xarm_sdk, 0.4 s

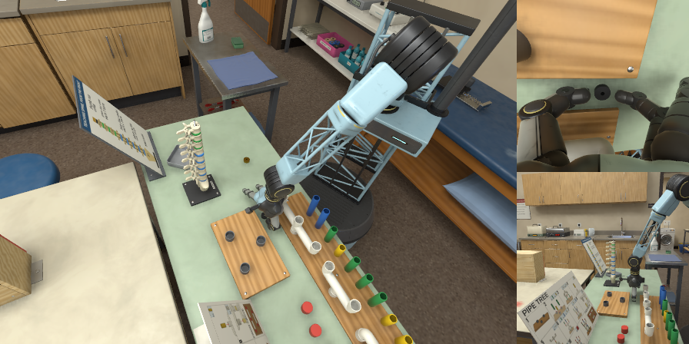R 634 -116 7, -5 -12 -99, -41 -90 13, 39, tips 0 -32 157, 30 125 157, 0 30 160, -30 122 159. Base. Camera 1106 129 934, -53 -34 -78, -62 78 8
arm.set_servo_cartesian([634.0, -116.3, 7.2, 172.4, 0.0, -24.3])
arm.set_gripper_position(216)
arm.move_thumb(0.0, -32.1, 157.3)
arm.move_index(30.3, 125.0, 156.5)
arm.move_middle(0.0, 30.0, 160.3)
arm.move_ring(-30.3, 122.4, 159.1)
base.move(0.0, 0.0, 0.0)

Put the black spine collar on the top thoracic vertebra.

arm.set_servo_cartesian([633.8, -117.3, 4.6, 172.4, -0.1, -24.4])
arm.set_gripper_position(144)
arm.move_thumb(0.0, -26.7, 158.3)
arm.move_index(30.3, 124.8, 156.3)
arm.move_middle(0.0, 21.6, 160.3)
arm.move_ring(-30.3, 125.5, 156.8)
